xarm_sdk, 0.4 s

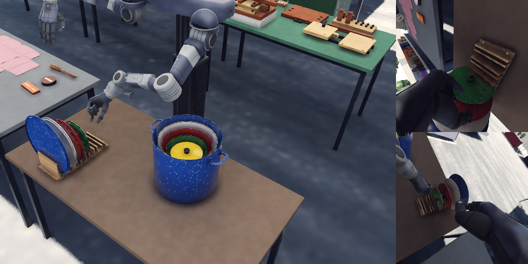R 401 -404 521, -11 -8 -99, 81 56 -14, 19, tips 51 87 76, 21 120 117, 4 123 122, -13 124 115, -30 109 99. L 485 -107 208, 76 23 -60, 1 93 37, 25, tips 15 -19 124, 15 -74 125, 6 -44 74, -10 -40 66, -21 -39 60. Base. Camera 1377 1083 1345, -64 -43 -64, -59 81 5
right.set_servo_cartesian([401.1, -403.5, 521.2, -172.0, 0.0, 124.7])
right.set_gripper_position(169)
right.move_thumb(51.0, 87.2, 76.3)
right.move_index(20.7, 120.0, 116.8)
right.move_middle(3.8, 122.5, 122.1)
right.move_ring(-13.4, 123.8, 115.5)
right.move_little(-29.7, 108.6, 99.3)
left.set_servo_cartesian([485.3, -107.0, 208.0, 148.8, 45.0, 155.9])
left.set_gripper_position(218)
left.move_thumb(14.8, -19.2, 124.0)
left.move_index(15.0, -74.1, 125.1)
left.move_middle(5.9, -43.6, 74.3)
left.move_ring(-9.6, -39.9, 66.1)
left.move_little(-21.1, -39.5, 59.6)
base.move(0.0, 0.0, 0.0)

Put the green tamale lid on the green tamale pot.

right.set_servo_cartesian([401.1, -403.6, 521.2, -172.0, 0.0, 124.7])
right.set_gripper_position(170)
right.move_thumb(51.2, 86.7, 75.5)
right.move_index(20.8, 120.1, 116.8)
right.move_ring(-13.5, 123.7, 115.5)
right.move_little(-29.8, 108.6, 99.4)
left.set_servo_cartesian([502.4, -170.7, 132.7, 122.0, 54.8, 127.8])
left.set_gripper_position(217)
left.move_thumb(14.7, -19.0, 124.0)
left.move_index(14.7, -74.4, 125.1)
left.move_middle(5.9, -43.7, 74.6)
left.move_ring(-9.7, -39.9, 65.5)
left.move_little(-20.9, -39.5, 59.7)
base.move(0.0, 0.1, 0.0)
